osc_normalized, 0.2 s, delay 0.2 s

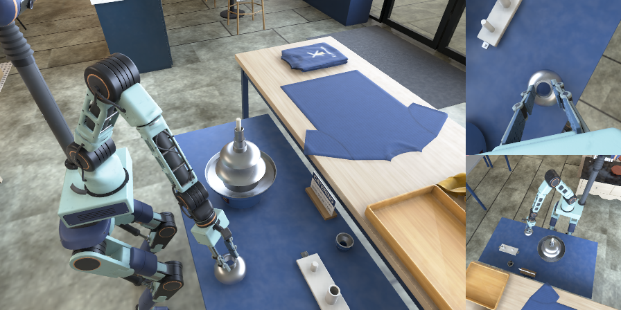R 377 -333 84, 25 -24 -94, -69 -72 0, 41. Base. Camera 305 -819 991, 16 71 -68, 97 -25 -4

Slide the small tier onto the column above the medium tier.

[0.082, 0.095, 0.271, 0.000, 0.000, 0.000, 0.47, 0.000, 0.000, 0.000]
